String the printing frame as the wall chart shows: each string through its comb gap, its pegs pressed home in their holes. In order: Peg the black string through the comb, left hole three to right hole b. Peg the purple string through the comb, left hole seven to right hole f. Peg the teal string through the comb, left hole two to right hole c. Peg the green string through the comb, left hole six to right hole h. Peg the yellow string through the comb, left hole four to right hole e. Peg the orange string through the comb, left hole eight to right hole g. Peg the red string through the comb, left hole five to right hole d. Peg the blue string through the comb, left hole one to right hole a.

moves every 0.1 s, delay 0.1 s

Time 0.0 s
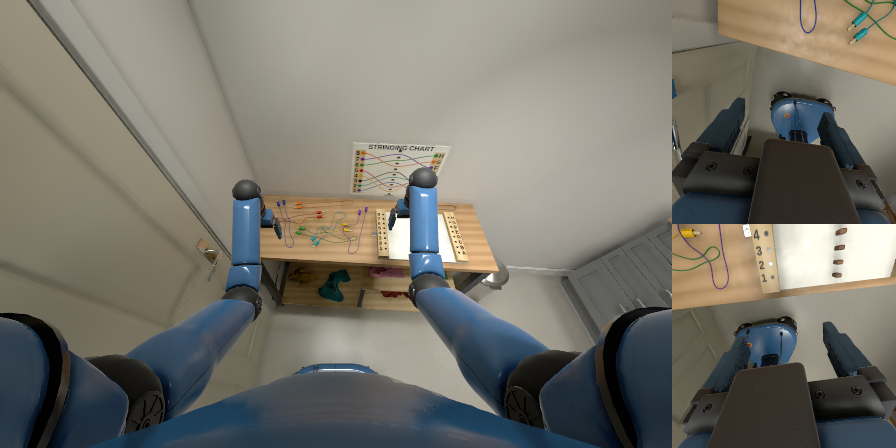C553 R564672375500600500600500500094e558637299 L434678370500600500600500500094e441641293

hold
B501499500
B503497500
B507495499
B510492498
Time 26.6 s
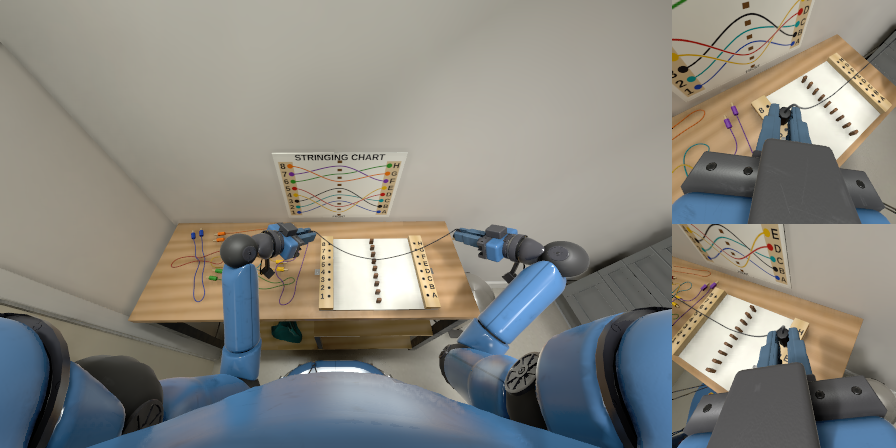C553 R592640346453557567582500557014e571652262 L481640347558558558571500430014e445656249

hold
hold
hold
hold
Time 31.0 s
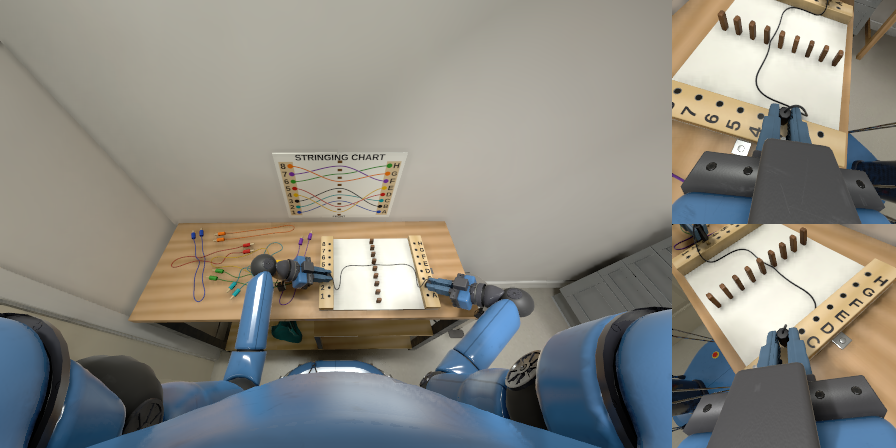C553 R579686325431556546555500583014e558656248 L494686333581557512515500401014e445656246

R501507500 L501507500500500502500
R500507500499500498500 L501507501
R500507500 L501509501499500502500
R500509500498500498500 L501510501
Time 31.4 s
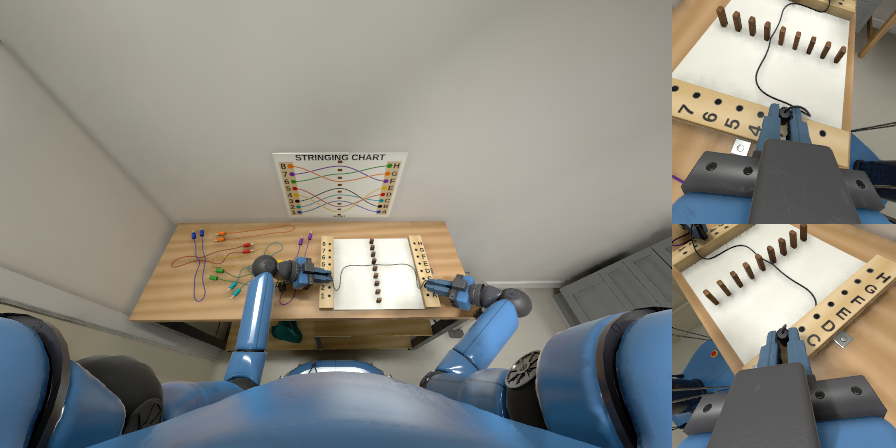C553 R579687326432557546555499583014e558656249 L495688333581558512515500401014e445656247

R500511501 L501510501
R500509501 L501510500
hold
R500508501 L501510501499500503500
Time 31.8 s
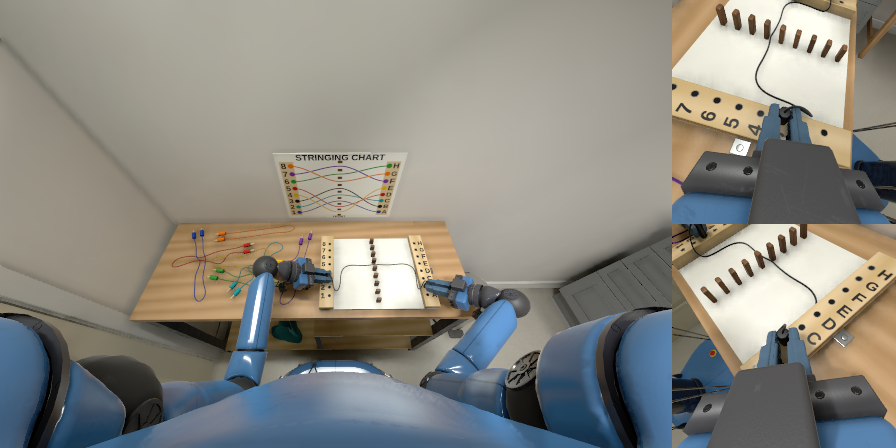C553 R580688326432557546555499583014e558656249 L495689334581557512515500401014e446656247

hold
hold
R500504501 L500504500
R500501500498500499510 L500500500499500503510
R500500500498500499507 L500499500499500502507
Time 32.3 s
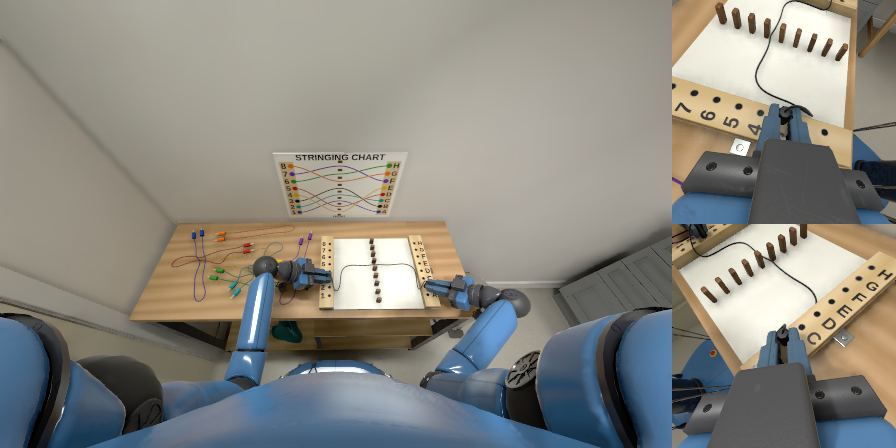C553 R579688325432558545555500583014e557656248 L494689333580558512515500401014e445656246

hold
hold
R501498499 L498498499
R507493497501501499500 L491493498
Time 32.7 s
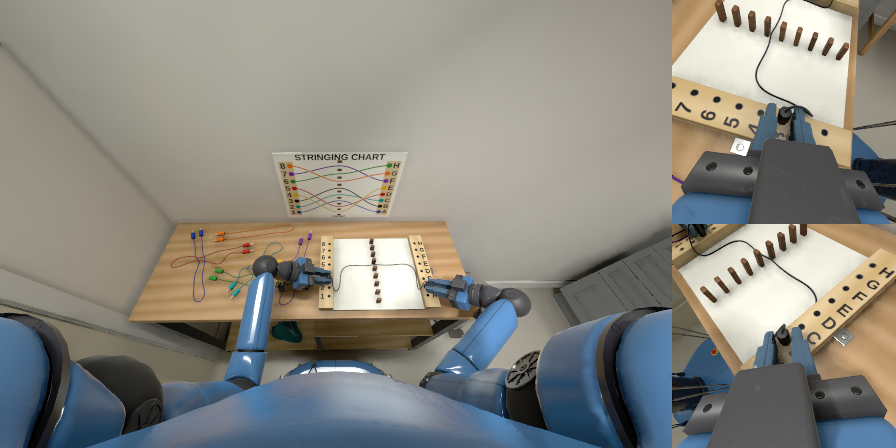C553 R579688325432559544555501583021e557656248 L494688333580559512515500401021e445656246

R514487496501502499500 L484485498500501501500
R518476500502504498500 L481474501500504504500
R517466506504506498500 L480466504499509505500
R505458511504506498500 L483468510499515501500
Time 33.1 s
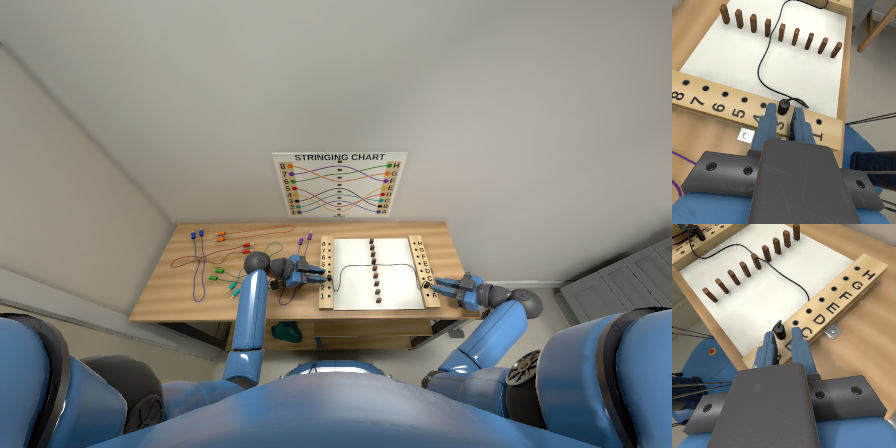C553 R586678325437559551560496580021e559656249 L486678333578563506508500400021e445656251

R489456512503504500500 L488475517500519498503
R473469506504499507500 L493485526505516506500
R464486499504495513500 L498491534512511516500
R463496496501494511500 L502492535516508522500
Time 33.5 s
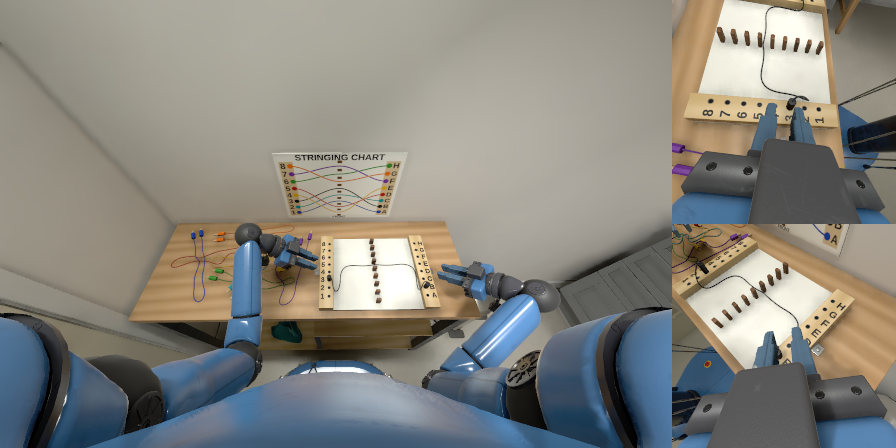C553 R579664328434553554561496579021e557656247 L483671341573568494487505401021e444652270

R467499496497496503500 L501492533518508524500
R468498502492499492500 L499494530518511523500
R467496509488501484500 L496499526517514522500
R463492512490502486500 L494505516514515523500
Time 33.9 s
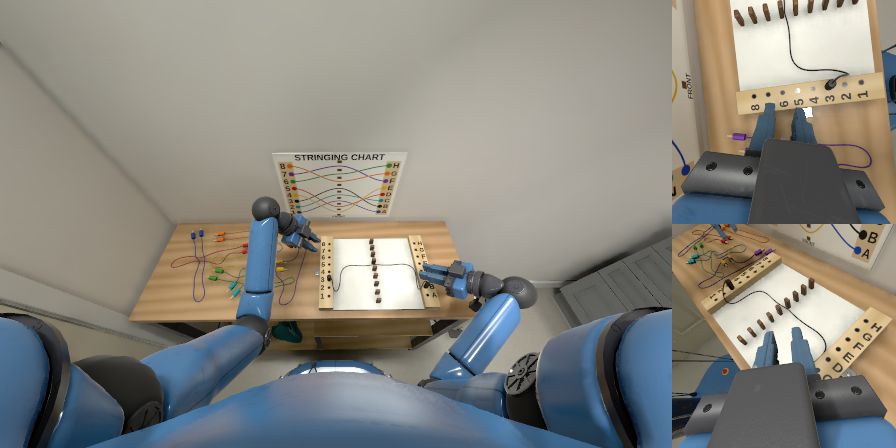C553 R563664328434559547558501581021e552656244 L482668356546589505466523409024e449648281

R462487513495503492500 L493509505512515524500
R468483510498502496500 L493510495512513526500
R477483507499501498500 L492509488511512527500
R489489504 L489504484510512527500
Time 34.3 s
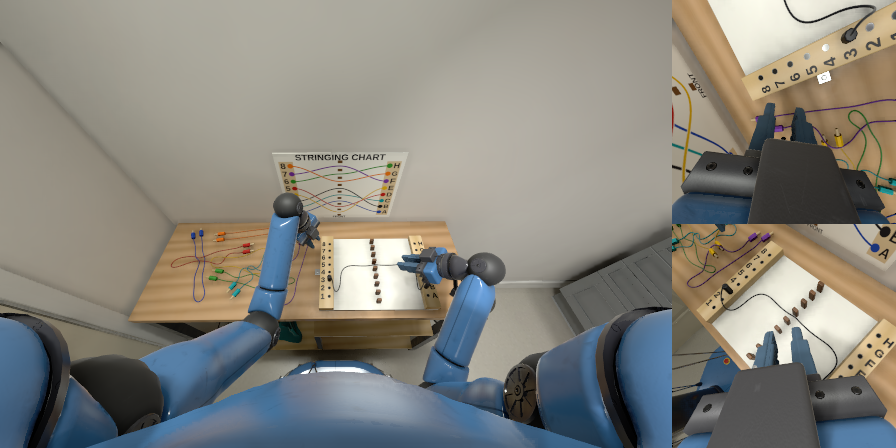C553 R548657334444570543561500579021e553656245 L479672356507598519436519426024e455649276

R497496501 L486499484509512527500
L482496488506517522500
L481495495502522515500
L482499505499526507500
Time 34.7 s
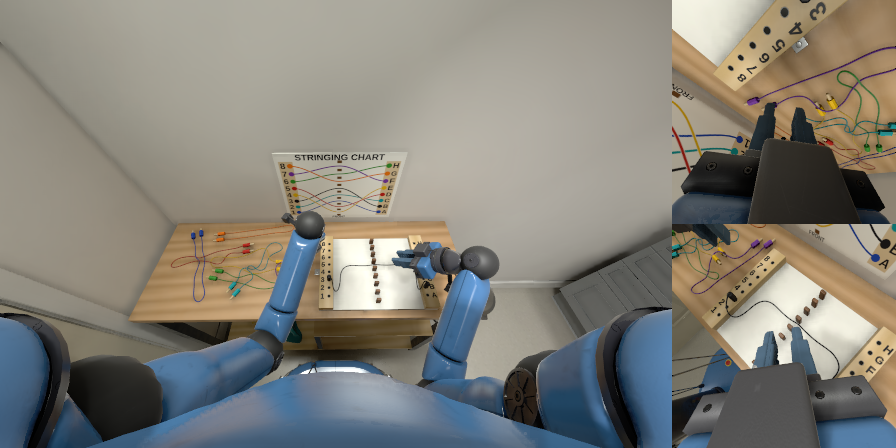C553 R547656334444570544561500579021e553656246 L472671352483594530415501447024e455652268

L483503512498529500500
L485506514502528499500
L487508514508525501500
L490507510511520502500
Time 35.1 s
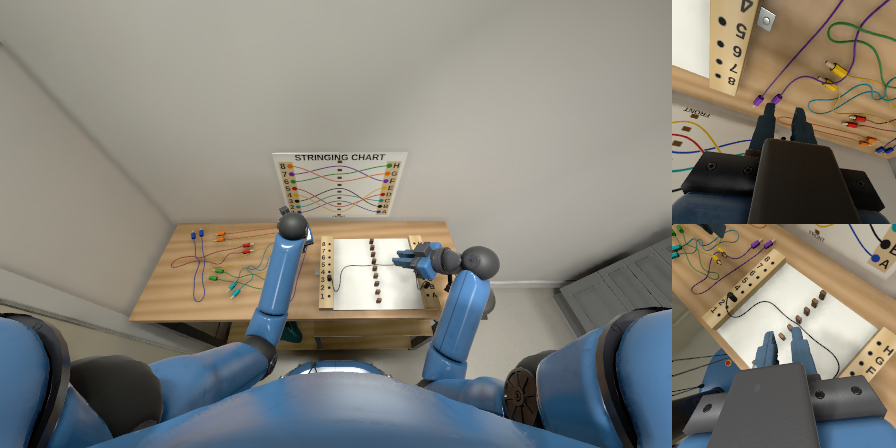C553 R547656334444570543561500579021e553656245 L466673356494593536402501482024e450653265

R500500499 L493504507512515501500
L496502504508509501500
hold
L500500500500500500500
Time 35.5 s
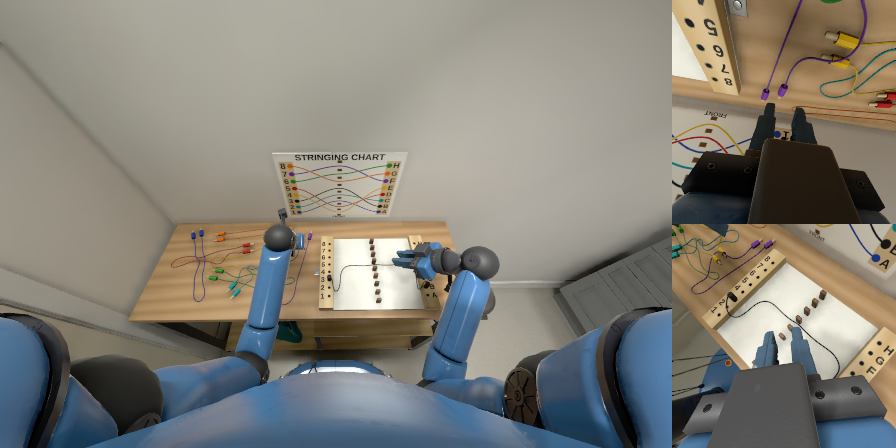C553 R547656334444570544561500579021e553656246 L463674360500587549400500501024e448655259

hold
L500501500499498499500
L500502502497488494500
L500503504495477489500
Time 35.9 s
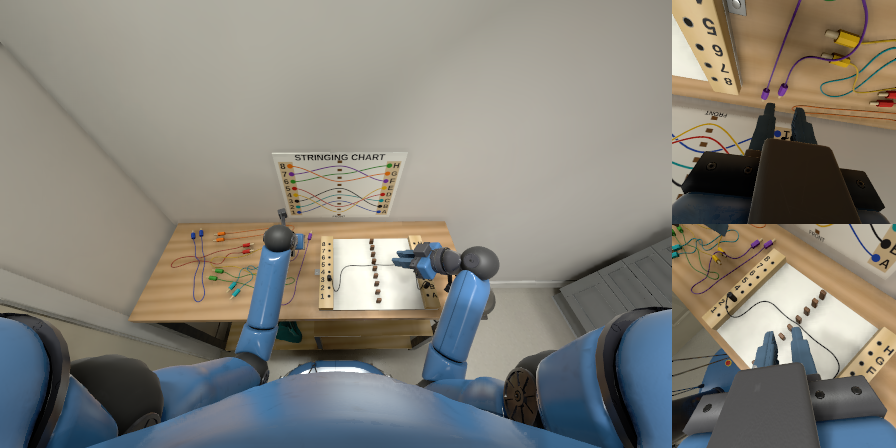C553 R547656334444570544561500579021e553656245 L463675360500588548400502497024e448654260

L501503505494472487500
L501504505493472487500
L501504505493472487500
L501503505493472487500
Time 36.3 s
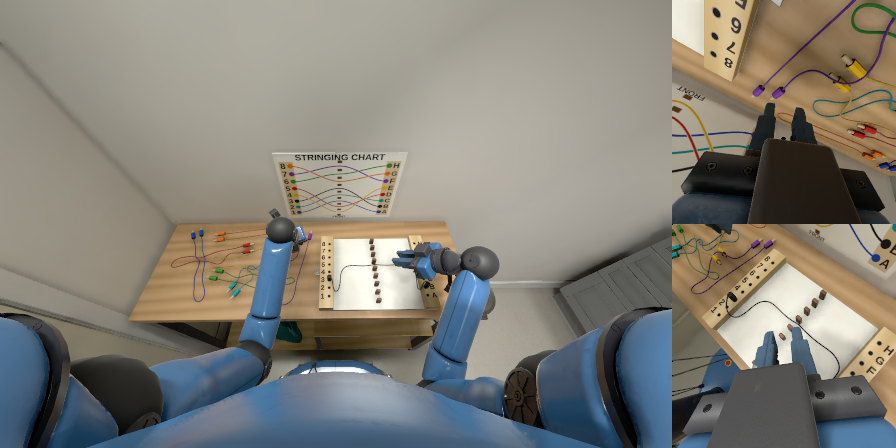C553 R547656334444570544561500579021e553656245 L463677362500593537415520451024e449653267

L501503505494472487500
L502503505494472488500
L502503505493472488500
L501502505493472488500
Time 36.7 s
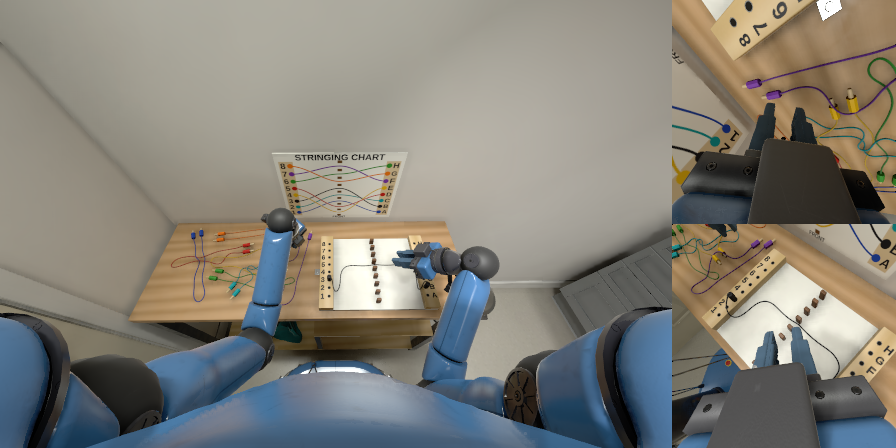C553 R547656334444570544561500579021e553656245 L464678364503595530444526422024e450651274

L500501504493472490500
L500500503493471491500
L500499504492470492500
L501499504492471492500
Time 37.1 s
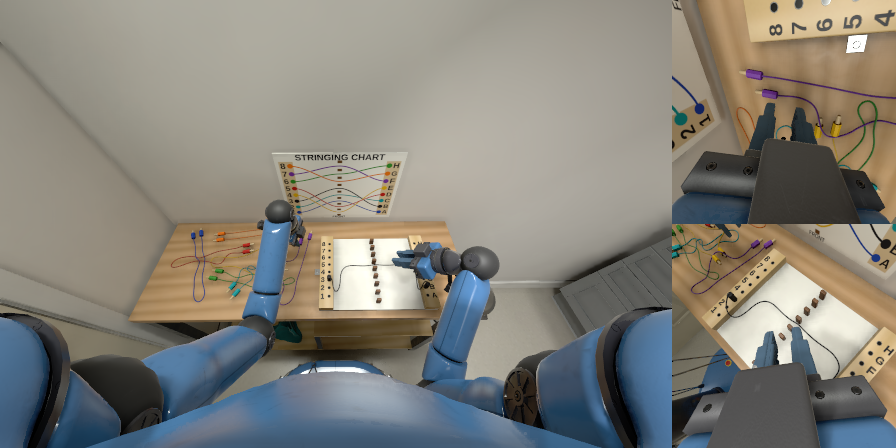C553 R547656334444570544561500579021e553656245 L464679366507597521488522403024e450648280

L501499504493471492500
L500500503492470492500
L500499503492470493500
L500499503492470494500
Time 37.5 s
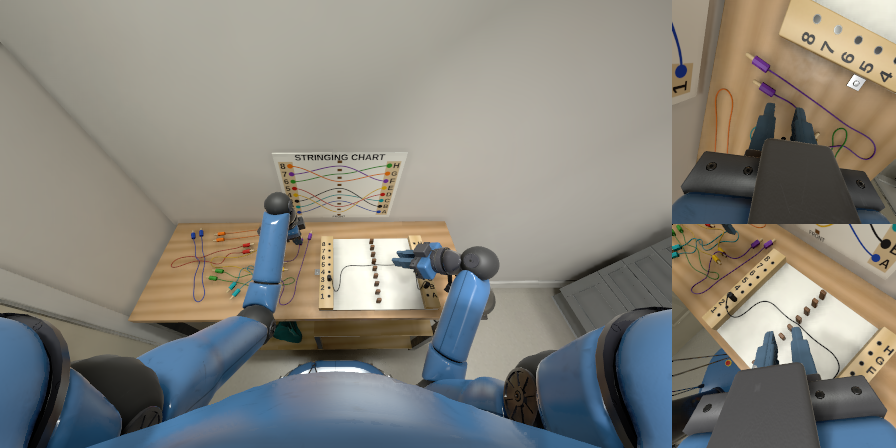C553 R547656334444570544561500579021e553656245 L464678368511599513534509406024e450646285

L500500503492471494500
L499501503493470494500
L499502503493470494500
L500503503493470493500
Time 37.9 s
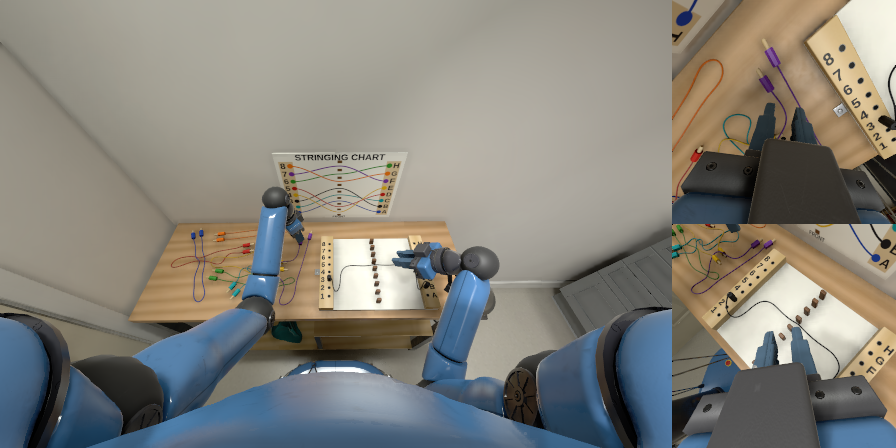C553 R547656334444570544561500579021e553656245 L464679369515599507573494431024e449644289

L500504503493470493500
L499504503492471494500
L499503503492471493500
L500503503492470493500
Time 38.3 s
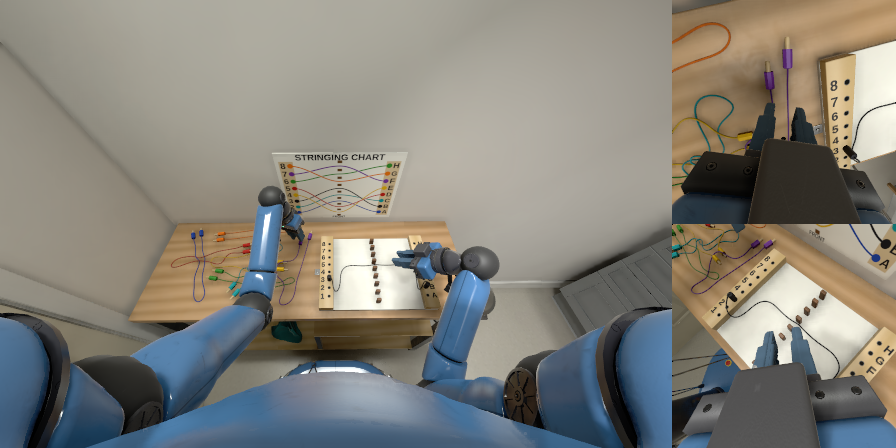C553 R547656334444570544561500579021e553656245 L464681371523597504594479472024e447643291

L499504502491470494500
L499503502491473494500
L500501501494484496500
hold
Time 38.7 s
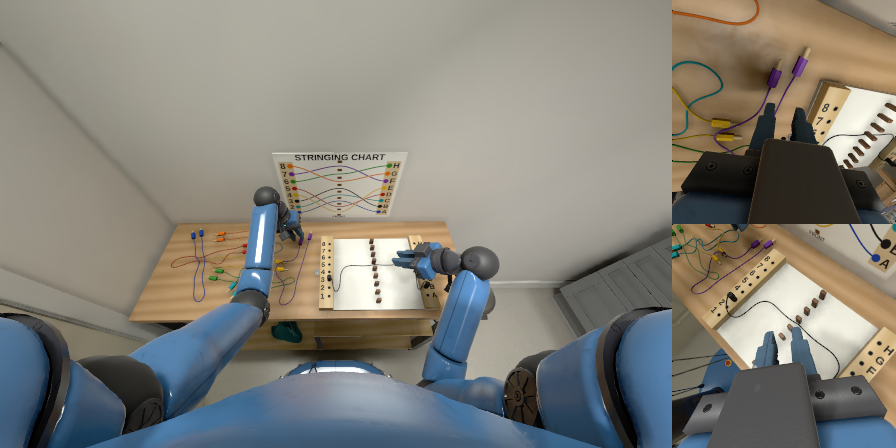C553 R547656334444570544561500579021e553656245 L464682372530595503594470515024e446642292

hold
hold
L499501501496487497500
L499502502491475494500
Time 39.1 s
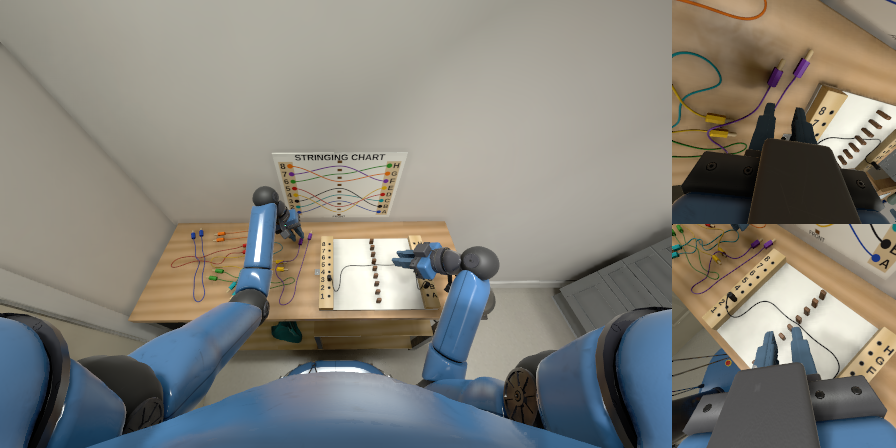C553 R547656334444570544561500579021e553656245 L464682372532595503591468525024e445642292

L498502503489472494500
L499502503489471494500
L499502502488471494500
L499501502488472494500
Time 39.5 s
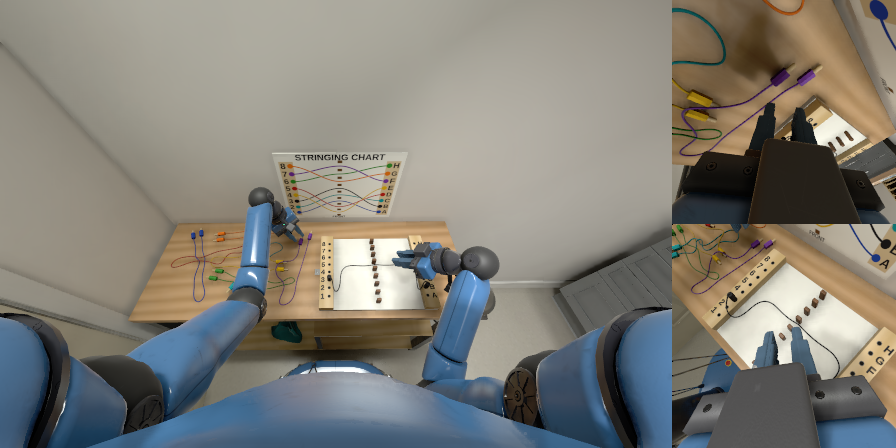C553 R547656334444570544561500579021e553656245 L464683373539592502571469563024e443642293

L499500503489472494500
L499501503489471494500
L498502503488471494500
L499502503489471494500
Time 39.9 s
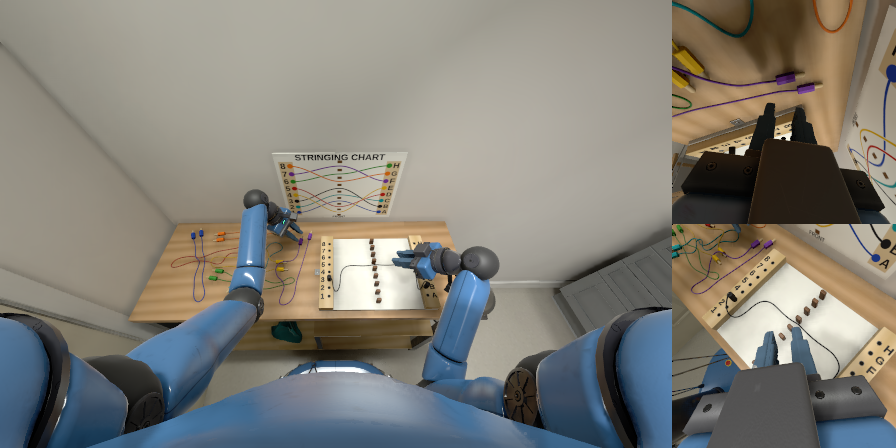C553 R547656334444570544561500579021e553656245 L463684374546589504534478591024e441642293

L499502503490471495500
L499502502490471495500
L499502502491470495500
L500502502493470495500
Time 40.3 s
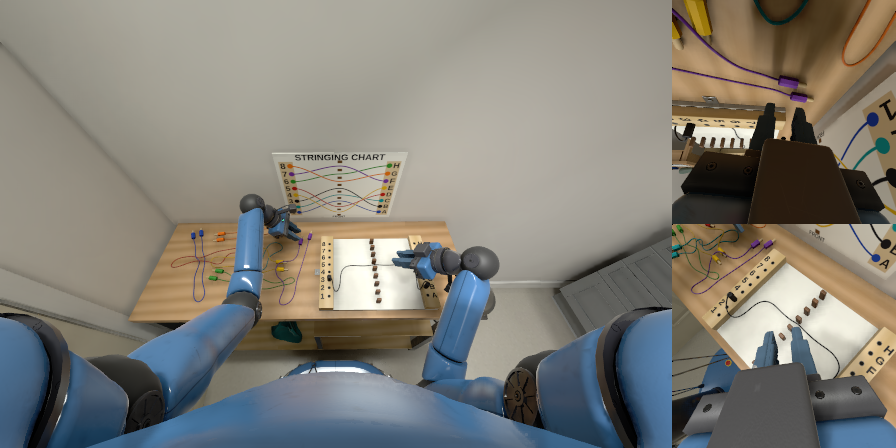C553 R547656334444570544561500579021e553656245 L462685376549586513483494598024e441644289

L500502502496470496500
L500502501498469497500
L500501500500468498500
L501501500501468498500
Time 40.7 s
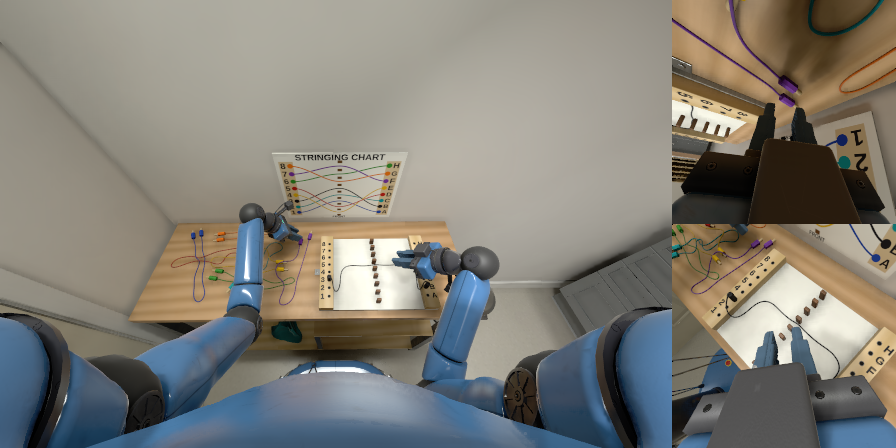C553 R547656334444570543561500579021e553656245 L462686376545584530444500583024e443649278

L502501500501469498500
L501502501501470499500
L502505502502471499500
L502509502502474499500
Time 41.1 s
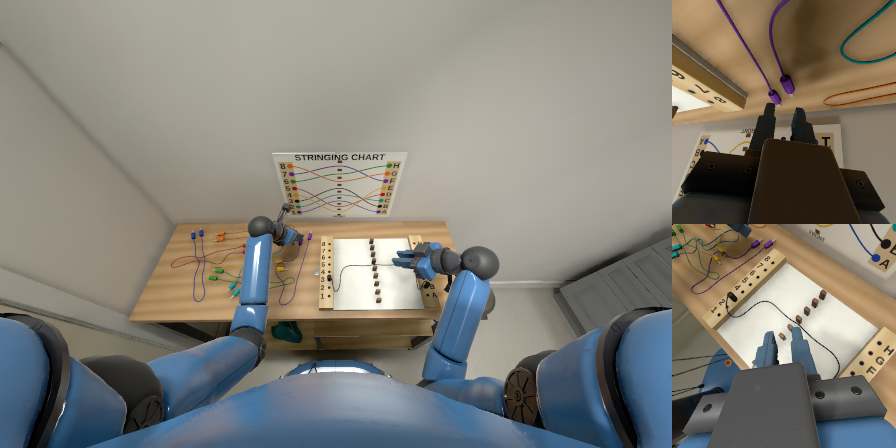C553 R547656334444570544561500579021e553656245 L463687377527583549413500549024e446653268

L501517500501483500500
L500524499
L500523500500499500500
L500516500
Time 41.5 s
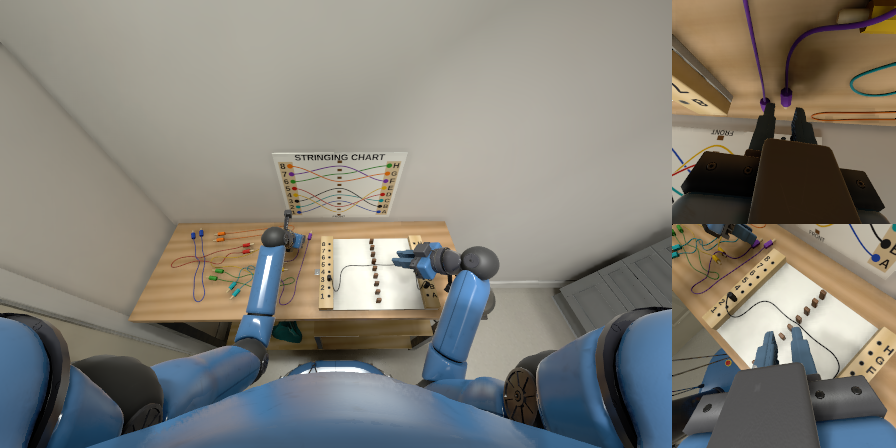C553 R547656334444570544561500579021e553656245 L463695377517582554404500530024e447653266

L500508499
hold
L500500500
hold
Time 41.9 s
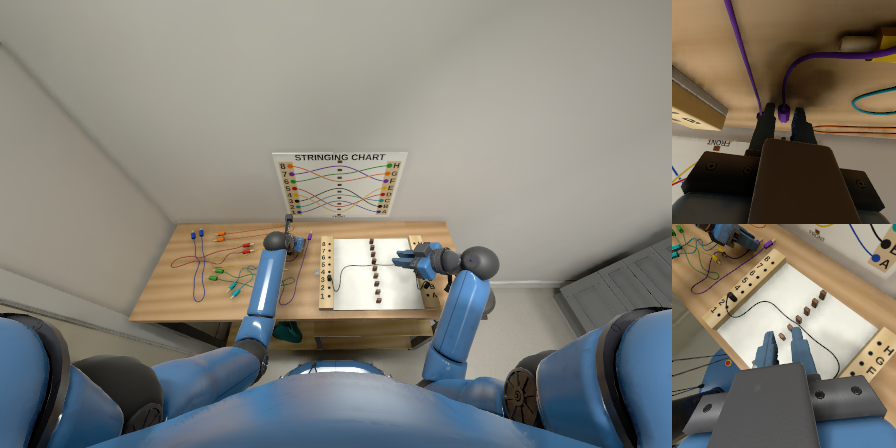C553 R547656334444570544561500579021e553656245 L463698377517582554404500529024e447653265

L500500500500500500476
hold
hold
hold
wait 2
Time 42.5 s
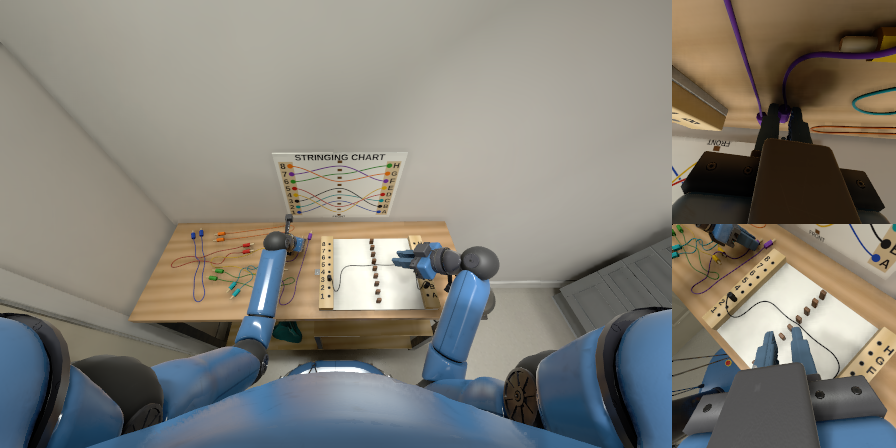C553 R547656334444570544561500579021e553656245 L463698377517582554404500529014e447653265

hold
hold
R497499503500499500540 L500483498499502501500
R493498507500499500540 L501466496497506501500
R490498510500498501540 L501455494494512503500
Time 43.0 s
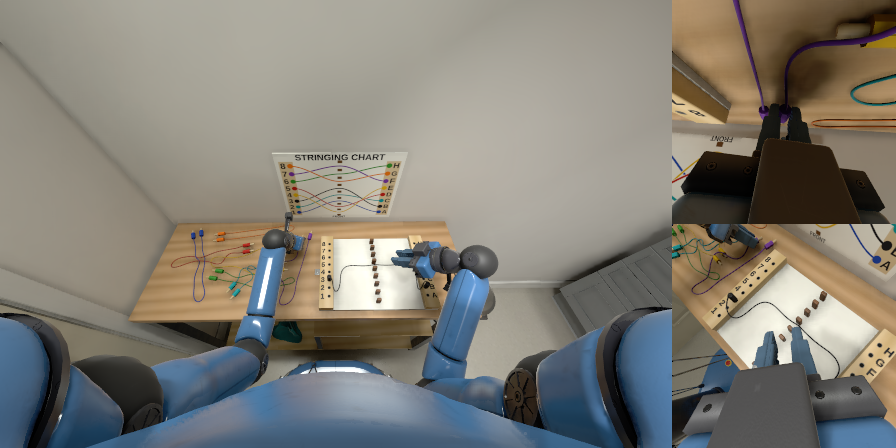C553 R545656336443570543561500580021e554656247 L464691376519583552406500533014e447653266

R488498511501497502540 L501450493492518504500
R486498512501497502540 L502451494490524505500
R486498513501497501540 L502456495490528506500
R486498513501497501540 L502461496494531502500
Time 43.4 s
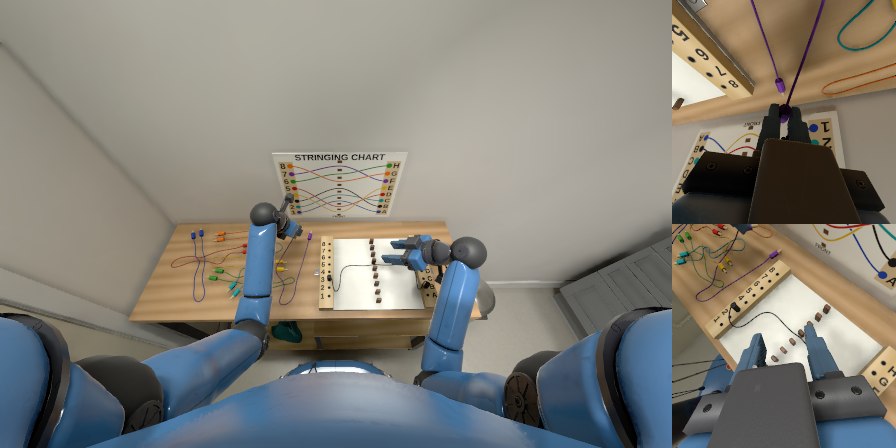C553 R539655341440568541557500582065e555656251 L464670373526591533422499563014e446649280

R487499513501497502529 L503465497498531497500
R486499513502496502500 L502469501504531494500
R486500512501496501500 L501472506509529493500
R486500512501497501500 L502475515512526501500
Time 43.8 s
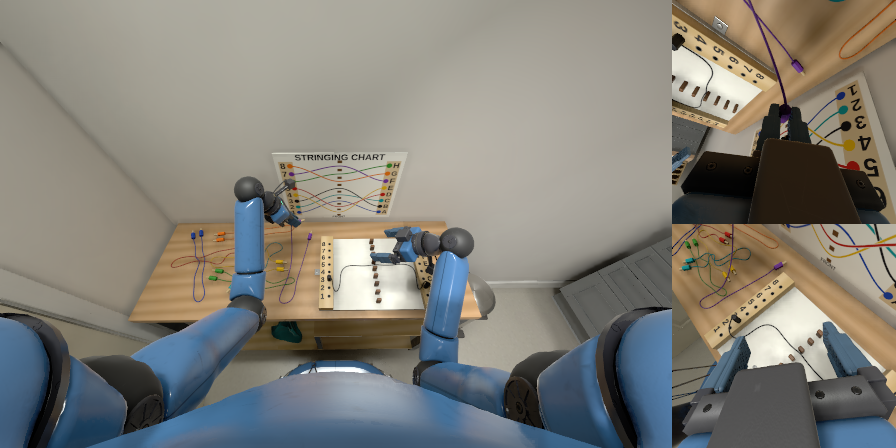C553 R532655348436566538551500586094e556655256 L465655375545587521463496593014e443643291

R487501512501497502500 L503477524514522512500
R488502513501497502500 L505480527513518521500
R487503513501497502500 L506483525512515526500
R487503512501497502500 L505484520510512528500
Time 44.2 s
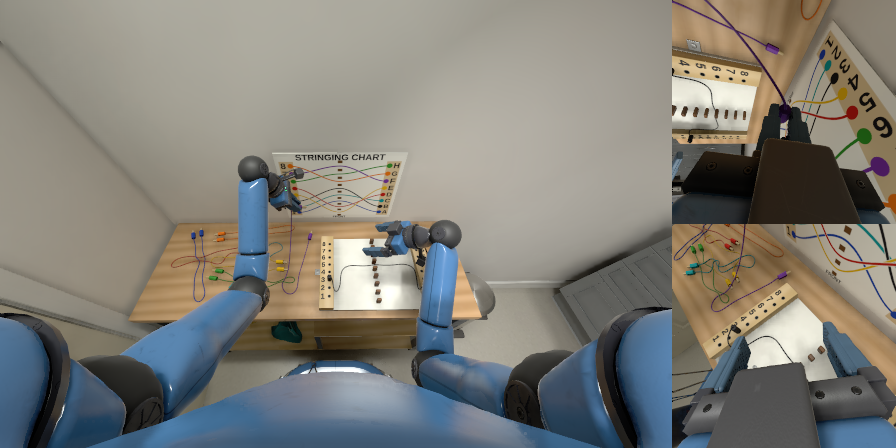C553 R527656353432564536548501588094e556654261 L467648384527592528492474596014e448636300

R487502511501497501500 L504484514509510529500
R487503511501497501500 L503484507507509530500
R487504512501497502500 L502485501506509531500
R487505512501497502500 L502485495505509531500
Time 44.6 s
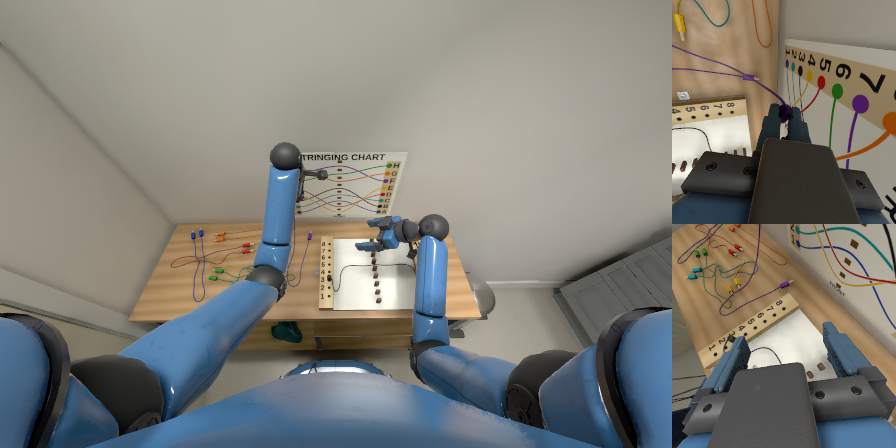C553 R521658358429562534543501590094e555653266 L469641388489592537521466592014e459633303

R487505512501498501500 L502485490503508531500
R487505512501497501500 L501484484502508531500
R488505511501497502500 L501481480501509531500
R488506511501497502500 L501476476500511531500
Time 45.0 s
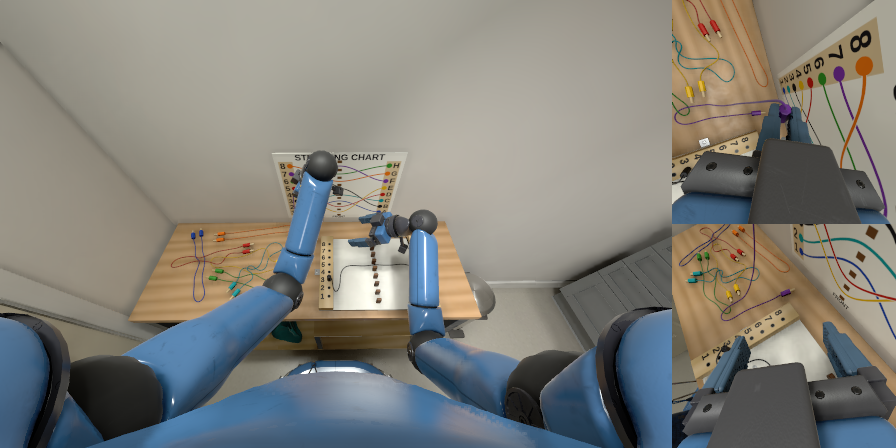C553 R515660364426560531539500592094e554652270 L469632381451574546551482584014e469635297

R488506511501497501500 L502471473499513528500
R488506511500498501500 L502467478498519519500
R489506509500498501500 L501466486497525511500
R491505507501498501500 L500466494497529504500
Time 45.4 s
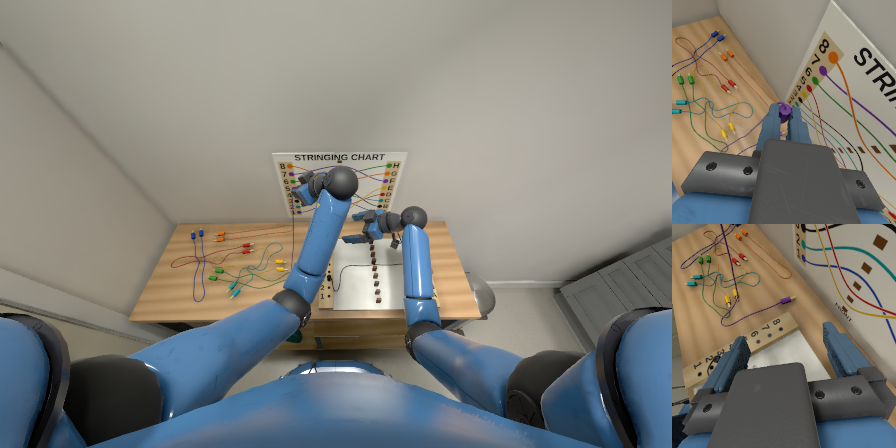C553 R510663368424558528535501594094e553651275 L470620373448562559574498567014e471639290

R493504506501499501500 L501467501498531500500
R496502504 L502467504500532499500
L503467504503532499500
L503466504505532500500
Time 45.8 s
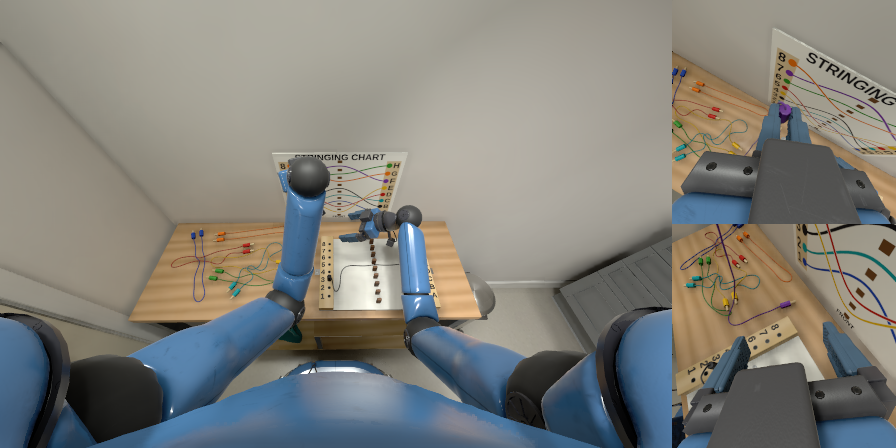C553 R508664370423558528534500594094e553650276 L471603374487562578598498519014e466638294

L502466504507531501500
L502466505508529500500
L502466505508528499500
L502467505507526499500
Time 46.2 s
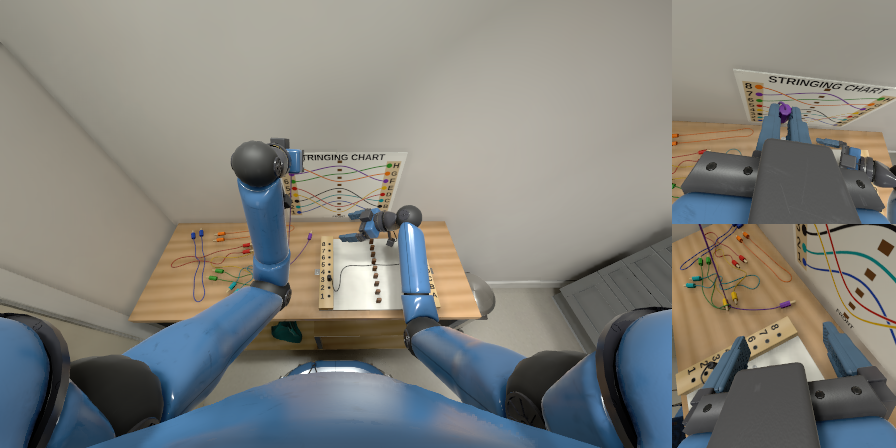C553 R509664370423558528534500594094e553650276 L472588376522552583597499474014e457634302

L502466506506525498500
L501464506507525497500
L500460505508525496500
L499453505509525494500
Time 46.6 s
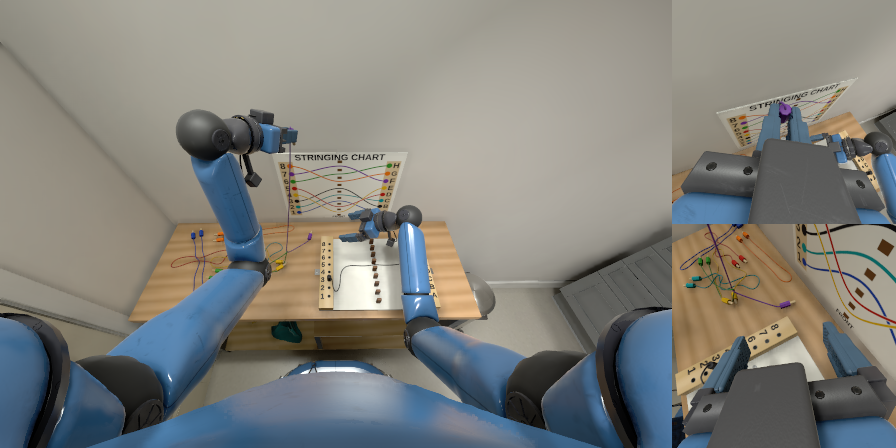C553 R509664370423558528534500594094e553650276 L473573378550543575583500444014e444625312

L498445506509524492500
L498438507509519491500
L498433506507514491500
L499436504505509493500
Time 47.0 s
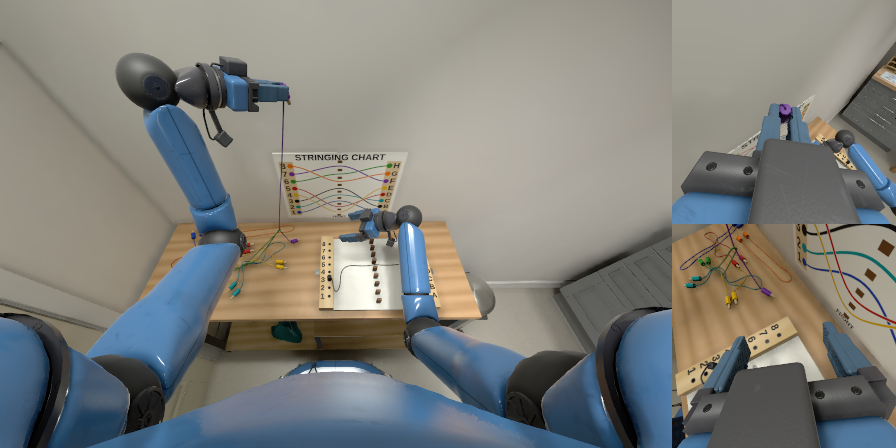C553 R509664370423558528534500594094e553650276 L472543381576526559561500421014e432607323

L500444503503505495500
L501453501502503497500
L500462500502502498500
L500478499
